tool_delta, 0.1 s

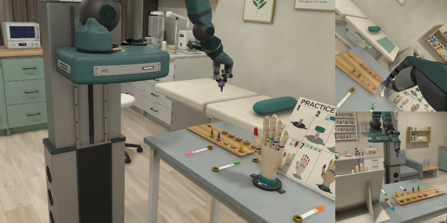R 223 284 1264, 4 100 3, 84 -5 54, 0, tips 15 40 124, 16 55 125, 7 44 69. Base. Camera 587, 1 31 95, 100 -5 0

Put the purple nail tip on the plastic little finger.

R500500500500500500501t500504500i500496499m500500500 B504500500
